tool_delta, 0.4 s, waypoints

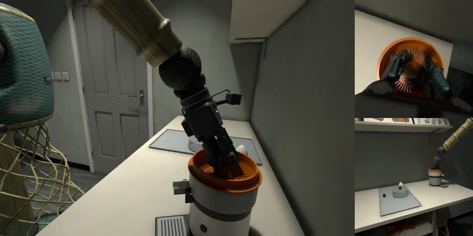R 116 188 312, 48 87 -11, -26 2 -97, 41. Base. Camera 1233, 1 26 96, 100 -2 0

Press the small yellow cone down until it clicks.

R503499496500500500510 B500500500
